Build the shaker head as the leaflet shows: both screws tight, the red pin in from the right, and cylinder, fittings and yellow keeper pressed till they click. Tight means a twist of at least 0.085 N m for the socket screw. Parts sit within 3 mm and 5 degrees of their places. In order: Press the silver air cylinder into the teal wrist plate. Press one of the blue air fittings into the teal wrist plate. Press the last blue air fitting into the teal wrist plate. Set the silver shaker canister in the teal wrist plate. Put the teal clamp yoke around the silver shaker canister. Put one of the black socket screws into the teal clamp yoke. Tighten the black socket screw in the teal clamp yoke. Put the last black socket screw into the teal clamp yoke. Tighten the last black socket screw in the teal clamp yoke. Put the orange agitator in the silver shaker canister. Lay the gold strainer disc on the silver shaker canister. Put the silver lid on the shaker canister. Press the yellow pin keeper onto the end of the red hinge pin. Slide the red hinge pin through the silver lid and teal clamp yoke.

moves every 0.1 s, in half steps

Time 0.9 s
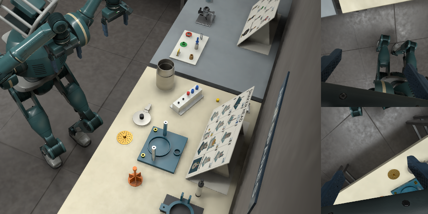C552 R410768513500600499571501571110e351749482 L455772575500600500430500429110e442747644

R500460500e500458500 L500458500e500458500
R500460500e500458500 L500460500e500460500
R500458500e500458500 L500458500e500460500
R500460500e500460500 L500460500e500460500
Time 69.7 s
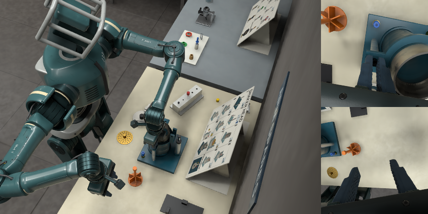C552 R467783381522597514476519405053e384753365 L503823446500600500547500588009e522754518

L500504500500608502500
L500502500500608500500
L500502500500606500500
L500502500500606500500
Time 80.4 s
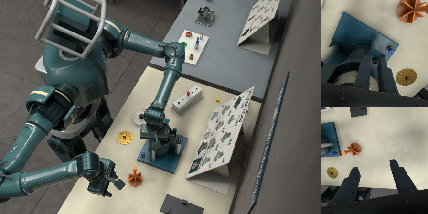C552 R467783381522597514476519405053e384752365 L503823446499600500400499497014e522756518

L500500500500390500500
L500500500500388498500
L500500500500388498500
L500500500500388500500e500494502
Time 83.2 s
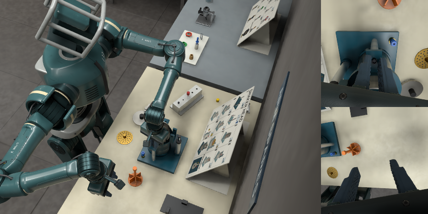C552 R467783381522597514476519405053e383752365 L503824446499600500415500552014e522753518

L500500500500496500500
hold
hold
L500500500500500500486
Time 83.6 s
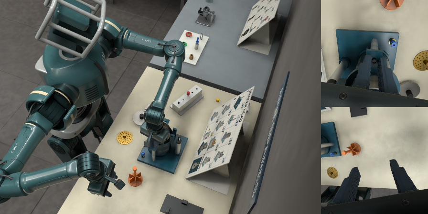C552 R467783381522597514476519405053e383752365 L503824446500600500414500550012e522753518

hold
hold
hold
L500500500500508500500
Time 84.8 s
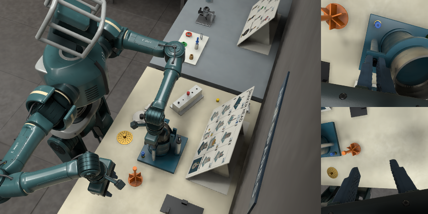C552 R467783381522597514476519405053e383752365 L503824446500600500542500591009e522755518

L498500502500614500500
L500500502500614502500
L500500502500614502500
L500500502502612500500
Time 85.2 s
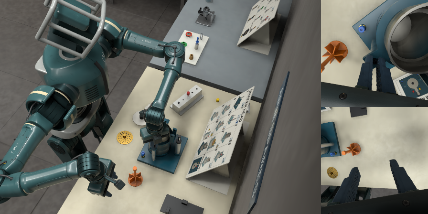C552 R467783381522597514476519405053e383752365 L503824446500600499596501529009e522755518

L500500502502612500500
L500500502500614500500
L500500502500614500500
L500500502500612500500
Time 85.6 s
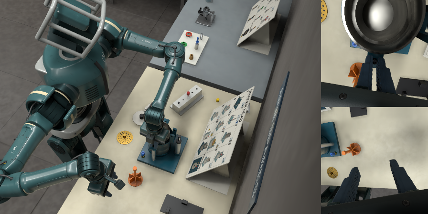C552 R467783381522597514476519405053e383752365 L502824446500600499585500448009e522756518

L500500502502612500500
L500500502502612500500
L502500502502614500500
L502500502500614500500
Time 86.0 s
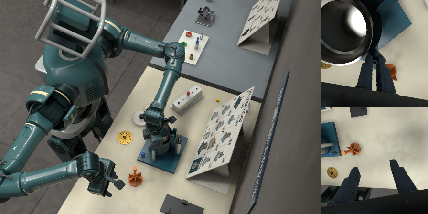C552 R467783381522597514476519405053e383752365 L502824446500600500519500402009e522756518

L502500500500612500500
L502500500502612500500
L502500500502612500500
L500500500500614500500e498492498
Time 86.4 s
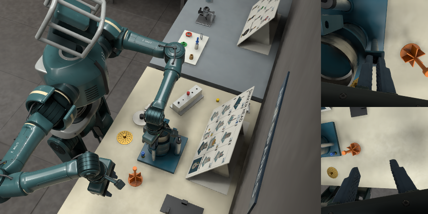C552 R467783381522597514476519405053e383752365 L502824446499600500440499420009e522757518

L500500500500614500500
L500500500500614500500
L500500500500612500500
L500500500500606500500
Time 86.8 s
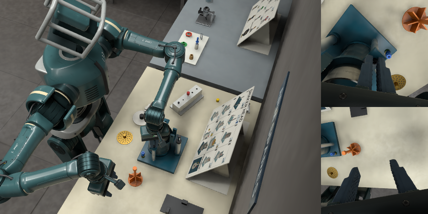C552 R467783381522597514476519405053e384752365 L503824446500600500400500491009e522756518

L500500500500566500500
L500500500500524500500
hold
hold
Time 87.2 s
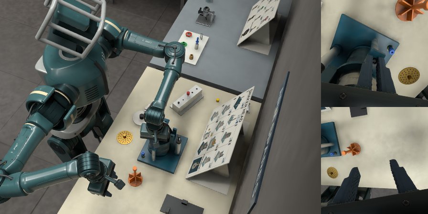C552 R467783381522597514476519405053e384752365 L503824446500600500401500511009e522756518

L500500500500500500514
L500500500500500500505
hold
hold
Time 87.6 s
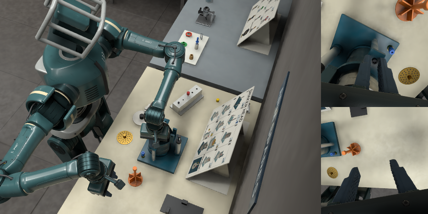C552 R467783381522597514476519405053e384752365 L503824446500600500401500511014e522756518

L500500500500492500500
L500500500500454500500
L500500500500412500500
L500500500500390500500
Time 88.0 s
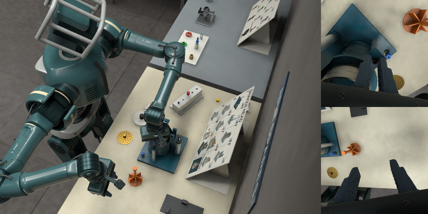C552 R467783381522597514476519405053e384752365 L503824446500600500405499468014e522756518

L500500500500388500500
L500500500500388500500
L500500500500386500500
L500500500500386500500
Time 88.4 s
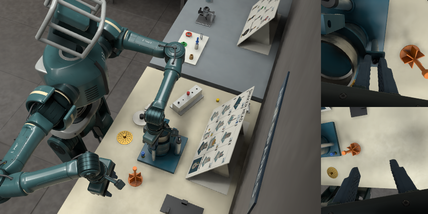C552 R467783381522597514476519405053e384752365 L503824446499600500461500408014e522756518

L500500500500388500500e498496496
L500500500500388500500
L500500500500386498500
L500500500500386498500
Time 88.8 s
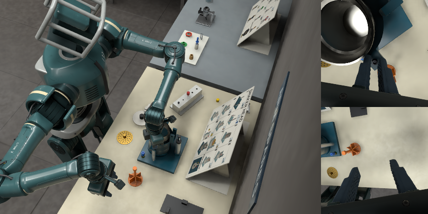C552 R467783381522597514476519405053e383752365 L503824446500600500542500409014e522756518

L500500500498388500500
L500500500498388500500
L500500500500386500500
L500500500500386500500e498492496
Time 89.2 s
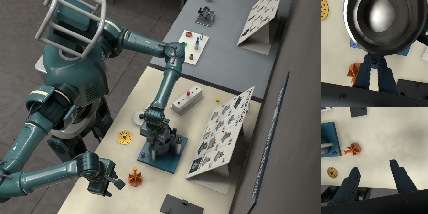C552 R467783381522597514476519405053e383752365 L503824446500600500592500461014e522756518

L500500500500388500500
L500500500500388498500
L500502500500388498500
L500500500500386500500
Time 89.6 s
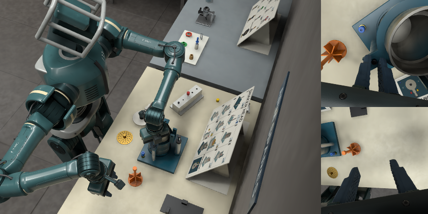C552 R467783381522597514476519405053e383752365 L503824446500600500586500551014e522755518

L500500500500386500500
L500500500500388500500
L500500500500388498500
L500500500500386498500
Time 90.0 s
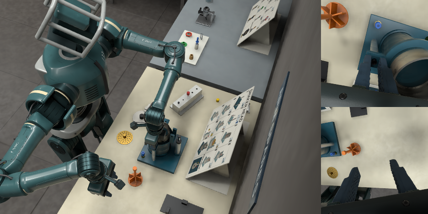C552 R467783381522597514476519405053e383752365 L503824446500600500519500598014e522755518

L500500500500388500500e500490502
L500500500498388500500
L500498500500388500500
L500498500500386500500
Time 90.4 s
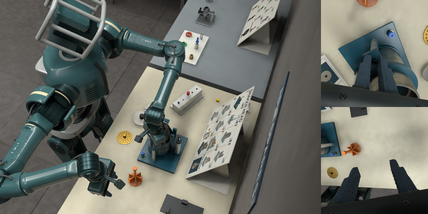C552 R467783381522597514476519405053e384753365 L503824446499600500449500586014e522754518

L500500500500394500500
L500500500500434500500
L500500500500476500500
hold
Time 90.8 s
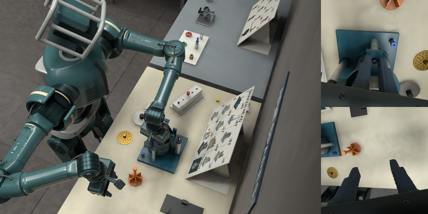C552 R467783381522597514476519405053e384753365 L503824446499600500414500550014e522753518

hold
L500500500500500500486
hold
hold
hold
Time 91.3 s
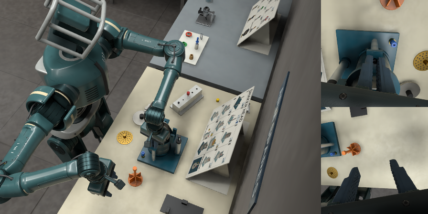C552 R467783381522597514476519405053e384753365 L503824446499600500413500550008e522753518

L500500500500508500500
L500500500500548500500
L500500500500588500500
L500502500500608500500
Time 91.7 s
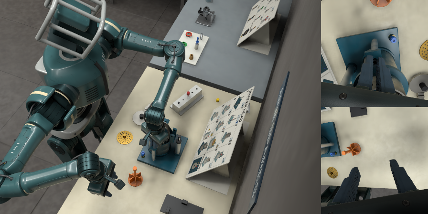C552 R467783381522597514476519405053e384753365 L503824446500600500435500576008e522754518

L500502500502612500500
L500500500502612500500
L500500500500612500500
L500500500500614502500
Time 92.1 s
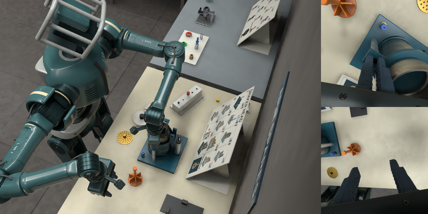C552 R467783381522597514476519405053e384753365 L503824446500600500512500599008e522755518

L500500502500614500500
L500500502500612500500
L500500502502612500500
L500500502502614500500
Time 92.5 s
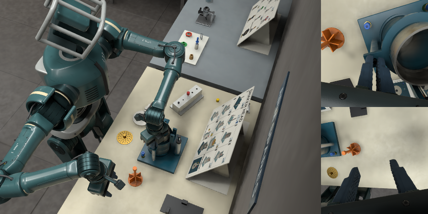C552 R467783381522597514476519405053e384753365 L503824446500600500582500557008e522755518

L500500502500614500500
L500500502500614500500
L500500502502612500500
L500500502502612500500e498496496
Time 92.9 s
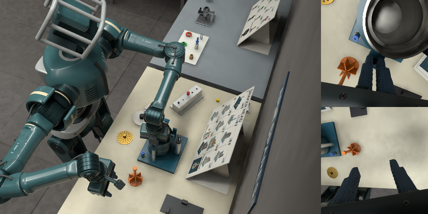C552 R467783381522597514476519405053e384753365 L503824446500600499597500477008e522756518

L500500502502612500500
L500500502500614500500
L500500502500614500500
L500500502502614500500
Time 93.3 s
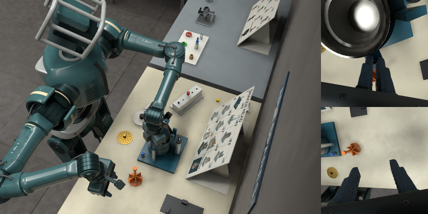C552 R467783381522597514476519405053e384753365 L502824446500600499548499412008e522756518

L500500500502612500500
L500500500502612500500
L500500500500614500500
L500500500500614500500
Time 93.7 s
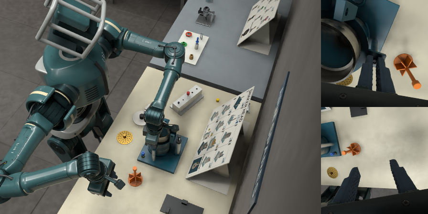C552 R467783381522597514476519405053e384753365 L502824446500600500477500403008e522756518

L500500500500612500500
L500500500502612500500
L500500500502614500500
L500500500500614500500
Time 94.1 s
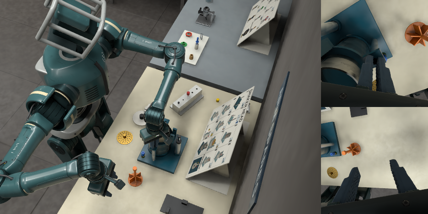C552 R467783381522597514476519405053e384753365 L503824446500600500408500461008e522757518

L500500500500606500500e500496500
L500500500500566500500
L500500500500524500500
hold
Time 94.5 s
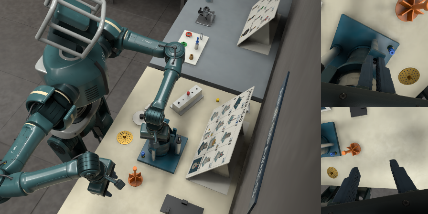C552 R467783381522597514476519405053e384752365 L503824446500600500401500511008e522756518

hold
L500500500500500500515
L500500500500500500506
hold
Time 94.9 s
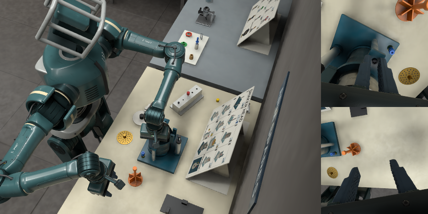C552 R467783381522597514476519405053e384752365 L503824446500600500401500511014e522756518

hold
L500500500500492500500
L500500500500456500500
L500500500500416500500
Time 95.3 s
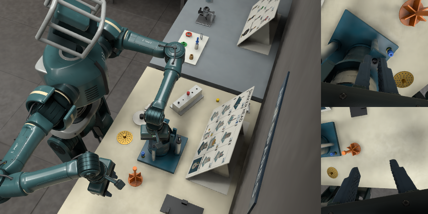C552 R467783381522597514476519405053e384752365 L503824446500600500401500489014e522756518

L500500500500396500500
L500500500500392500500
L500500500500392500500
L500500500500392500500e498494498
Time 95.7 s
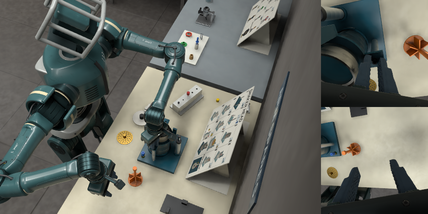C552 R467783381522597514476519405053e384752365 L503824446500600500439500421014e522757518

L500500500500392500500
L500500500500394500500
L500500500498394500500
L500500500498392500500
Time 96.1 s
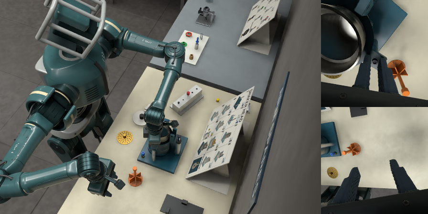C552 R467783381522597514476519405053e384753365 L503824446500600500503500400014e522756518

L500500500500392500500
L500500500500392500500
L500500500500392500500
L500500500500392500500
